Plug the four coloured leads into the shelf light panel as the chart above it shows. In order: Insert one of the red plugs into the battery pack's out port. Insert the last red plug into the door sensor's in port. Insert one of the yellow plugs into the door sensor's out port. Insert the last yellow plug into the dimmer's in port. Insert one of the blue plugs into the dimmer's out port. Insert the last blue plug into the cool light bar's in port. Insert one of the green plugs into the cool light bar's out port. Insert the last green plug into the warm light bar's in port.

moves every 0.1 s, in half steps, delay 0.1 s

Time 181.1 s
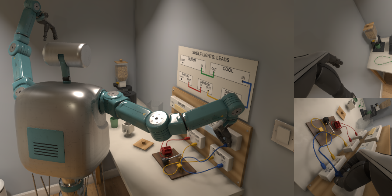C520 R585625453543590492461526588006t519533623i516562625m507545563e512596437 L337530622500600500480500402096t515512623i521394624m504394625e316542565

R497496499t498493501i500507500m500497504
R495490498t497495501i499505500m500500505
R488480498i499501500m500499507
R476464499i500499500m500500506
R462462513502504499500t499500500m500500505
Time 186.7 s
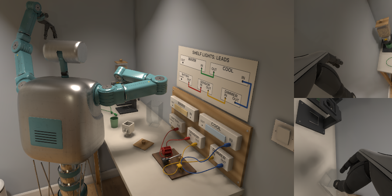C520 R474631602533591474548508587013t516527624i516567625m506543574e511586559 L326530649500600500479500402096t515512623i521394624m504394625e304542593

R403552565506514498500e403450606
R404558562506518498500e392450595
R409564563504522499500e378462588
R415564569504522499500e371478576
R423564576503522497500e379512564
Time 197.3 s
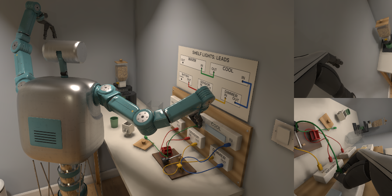C520 R566625498544589514445514583000t527543621i515561626m507545563e498605464 L325530649501600500479500402096t515512623i521394624m504394625e304542592

R502502499501522497500
R496502495501530497500
R493502494502528499500
hold
hold
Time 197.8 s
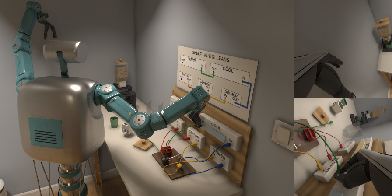C520 R565625498547588507461514591000t524542622i515562626m507545563e494608460 L326530649500600500480500402096t515512623i521394624m504394625e304542592

R499500496500502500500
hold
hold
R501502493500500500500t499533480i510455473
R505502491500498500500
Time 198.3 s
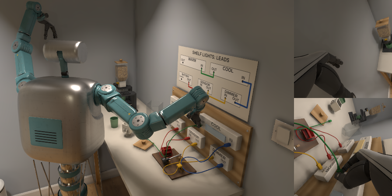C520 R565625498547588507461514591000t523543622i515562626m507545563e493608460 L326530649500600500479500402096t515512623i521394624m504394625e304542592

R510500492500496500500
R510500492498496501500
hold
Rt500530481i511453472
hold
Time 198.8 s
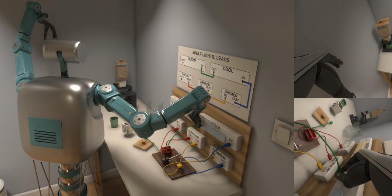C520 R566625497546588508458514590000t524545621i515564626m507545563e495607461 L326530649500600500479500402096t515512623i521394624m504394625e304542592

hold
Rt499516492i505473490
R505502496499504498500t499500500i500500501
R503502497499506498500t500499500i500501500
Rt500499500i499501499
R500502500502504499500t499498500i499500499
R496502501502504499500t499497500i499501499
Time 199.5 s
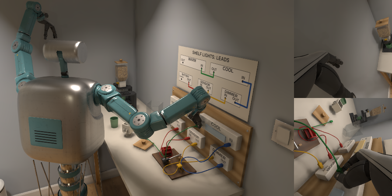C520 R566626497547588507460514591000t524543621i515568627m507545563e494608461 L326530649500600500479500402096t515512623i521394624m504394625e304542592

Rt499497500i499502500
R498500501t500497500i500502500
R490500497499500503500t500499500i500499500
R480500493498498505500
R475500491498498505500
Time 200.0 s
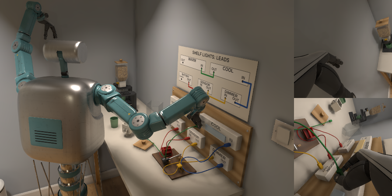C520 R563626496546589506461514591003t523539622i514568626m507545563e492608460 L326530649500600500479500402096t515512623i521394624m504394625e304542592

R475500493498498505500t498496501i501498500m500500502
R485500495t495494502i500497500m500497504
R495500498t494493502i500497499m500500505
Rt494494502m500498506
Ri500498499m500501507
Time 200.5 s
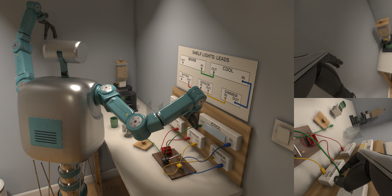C520 R560626495544590506460514591006t519533623i515565626m507543567e491608458 L326530649500600500479500402096t515512623i521394624m504394625e304542592

Ri500499500
Rt499504500i501495500m499501505
R500498500t499504500
R498498501t499504500i500495500
Rt499504500i500495500
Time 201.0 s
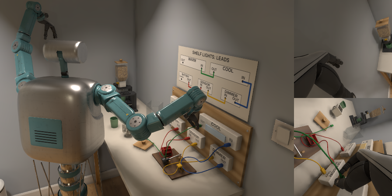C520 R560626495544590506460514591004t516534624i516561625m506544574e491608458 L326530649500600500479500402096t515512623i521394624m504394625e304542592

R500500500i500495500
Rt500504500i501494500
R505500502500498500500t500502500i500499500
R513500506500494500500t501505498i501495498m500500499
R518498508500492500500t500509497i501491496m501500497
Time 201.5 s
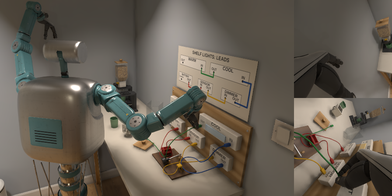C520 R560626495544590506459514590000t516537625i516557626m506544575e492608459 L326530649500600500479500402096t515512623i521394624m504394625e304542592

R520500507500490500500t499512496i502487495
R520500507t498513495i502486494m500500497
R516498509501496497500t499515494i502485494m500500497
R513498512t500516493i503483493m500500497
R512504514m500500497
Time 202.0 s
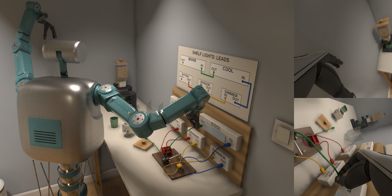C520 R561625495542590508453514587000t518538624i517555625m506544570e494606460 L325530649501600500479500402096t515512623i521394624m504394625e304542592

R513508512t499516494m500500497
R510508504m500500497
R512506504
R518504508501494497500m500500497
R520502511
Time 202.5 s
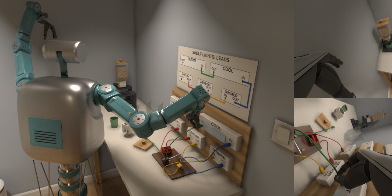C520 R562626496543590509453514587000t521539623i520555625m506544566e495607461 L325530649501600500479500402096t515512623i521394624m504394625e304542592

R520502511
R516504509m500501498
R509504507502504499500
R503504503500510500500
R495502498500514500500
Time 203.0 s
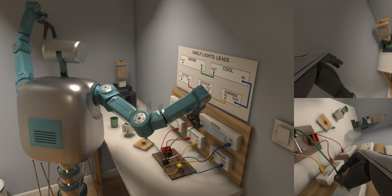C520 R562625496543590509453514587000t521539624i520555625m506545563e494607461 L325530649501600500479500402096t515512623i521394624m504394625e304542592

R492502497500512500500
hold
R496500500500502500500
hold
hold
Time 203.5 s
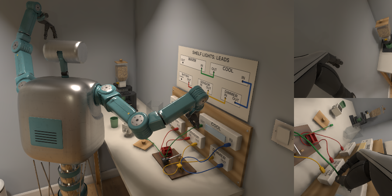C520 R562626496544590506460514590000t517539624i519554625m506545563e492607459 L326530649500600500479500402096t515512623i521394624m504394625e304542592

hold
R497498499t499509496i499489495m500499502
Rt499498500i498501499m500499506
Rt498490501i497510500m500497509
Rt499489501i498512501m500500506
Rt499489501i498512501m500500503
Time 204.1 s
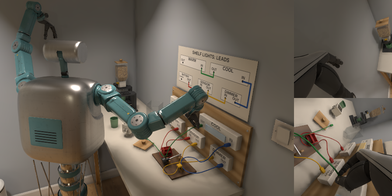C520 R561625496543590506459514590003t516534624i517559625m506543570e492607459 L326530649500600500479500402096t515512623i521394624m504394625e304542592

Rt500495500i499505500m500500502
R497496499t500499500m500500502
R493488499i500499500m500500502
R477480503502492499500m500501502
R453476512503480501500
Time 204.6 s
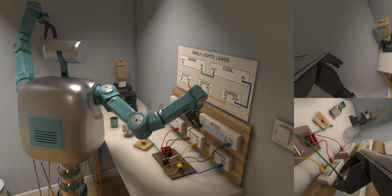C520 R559623496543590507458514590014t515527624i515567625m507543573e491607459 L326530649500600500479500402096t515512623i521394624m504394625e304542592

R432488530503464501500
R421518551503450503500
R419544567504440505500e488524498
R420556573504436505500e491518499
R420558573504434505500e494500496
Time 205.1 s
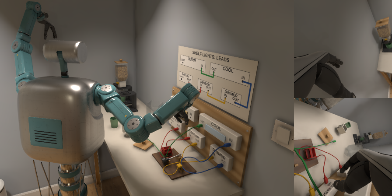C520 R542627508536590524427511568014t515527624i515566625m507544574e488611457 L326530649500600500479500402096t515512623i521394624m504394625e304542592

R418558574505434507500e501488497
R418560576503436507500e514482503
R421560577502436506500e526474511
R423560576500436506500e539478521
R420560575501436508500
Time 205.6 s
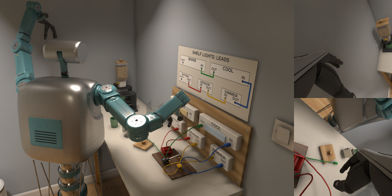C520 R520642528513591541402506517014t515527624i515566625m507544574e492607459 L326530649500600500479500402096t515512623i521394624m504394625e304542592

R422560574500438506500
R426562573500438506500
R435558563500444504500
R453546543500460504500
R471528525501476502500
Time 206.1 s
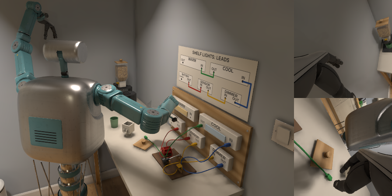C520 R499659546484591539407500462014t515527624i515566625m507544574e507606474 L326530649500600500479500402096t515512623i521394624m504394625e304542592

R489512509500490500500
R497502503
R500500500500500500500
hold
Rt500502500i500498500
R500510500500502500500t500505499i500496499
